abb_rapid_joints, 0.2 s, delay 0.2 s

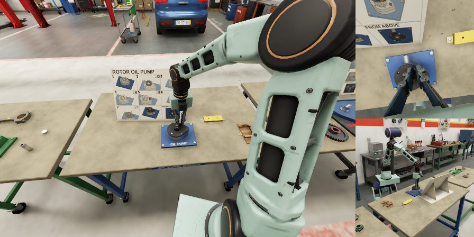R joints 0 27 37 106 -20 53 -156, 433 230 85, 0 0 -100, 39 -92 0, 12. Torso joints 317. Base. Head 12 48. Camera -3 151 601, 66 14 -74, 21 -98 0
MoveAbsJ [0.0,27.3,37.4,106.2,-20.4,53.5,-156.2], vmax, fine, tool0;
g_MoveTo 11.8;
Set_torso [316.6];
Set_base [0.0,0.0,0.0];
Set_head [11.9,48.0];

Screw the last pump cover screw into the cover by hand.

MoveAbsJ [-5.1,26.0,30.6,106.3,-16.4,52.2,-129.2], vmax, fine, tool0;
g_MoveTo 0.0;
Set_base [0.1,0.0,0.0];
Set_head [11.8,47.9];
